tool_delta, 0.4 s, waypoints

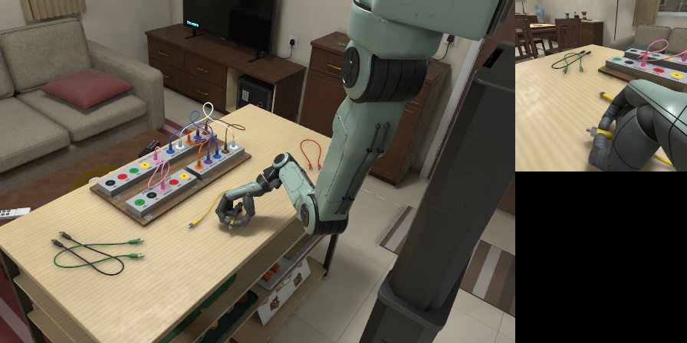R -5 911 967, -17 83 -53, -96 -3 27, 0, tips 23 41 128, 25 66 130, 8 52 78, -14 50 70. Base. Camera 931, 5 58 81, 100 -9 0

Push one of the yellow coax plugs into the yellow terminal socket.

R503501495500500500501t500506498i501495498m500502498r500503497 B500500500
